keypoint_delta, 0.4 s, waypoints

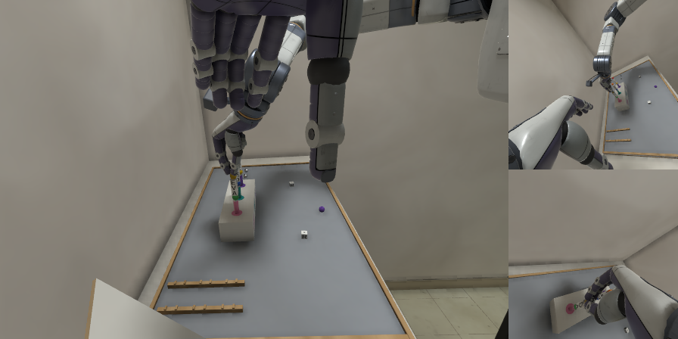R -66 221 534, 0 100 0, -69 0 73, 2, tips 16 38 124, 23 50 124, 8 58 126, -10 43 56, -22 42 51. L 15 45 198, -11 97 23, 39 26 -88, 96, tips 15 12 123, 21 -106 124, 4 -106 125, -13 -107 122, -28 -104 102. Base. Camera 408, -3 39 92, 100 7 0

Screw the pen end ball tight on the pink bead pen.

R500500500508500501494500499t500496500i500504500m500503500r500500500l500500500 L500500499 B500500500
